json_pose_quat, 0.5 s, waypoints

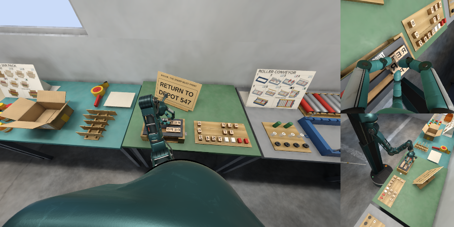R 480 130 961, 11 -54 -84, -76 -59 28, 24, tips 0 -24 152, 11 6 148, -21 12 152. Base. Camera 101 20 1554, 57 16 -81, 27 -96 0
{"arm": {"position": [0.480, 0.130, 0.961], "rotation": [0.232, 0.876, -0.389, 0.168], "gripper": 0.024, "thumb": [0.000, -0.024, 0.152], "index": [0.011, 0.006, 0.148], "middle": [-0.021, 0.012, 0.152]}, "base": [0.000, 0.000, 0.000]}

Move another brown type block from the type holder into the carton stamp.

{"arm": {"position": [0.474, 0.160, 0.944], "rotation": [0.231, 0.876, -0.389, 0.166], "gripper": 0.009, "thumb": [0.000, -0.015, 0.149], "index": [0.011, 0.007, 0.147], "middle": [-0.011, 0.006, 0.147]}}
